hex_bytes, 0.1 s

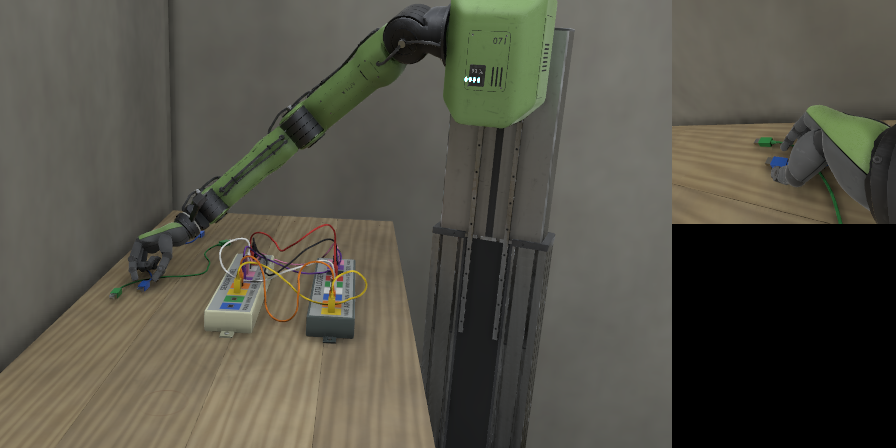R -388 515 1368, -5 69 -73, -100 0 7, 16, tips 15 25 124, 16 69 126, 6 43 74, -10 40 66. Base. Camera 543, 1 27 96, 100 -4 0

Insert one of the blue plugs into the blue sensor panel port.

7DD804821800800800D3B800800800800800800800800800800800800800800800
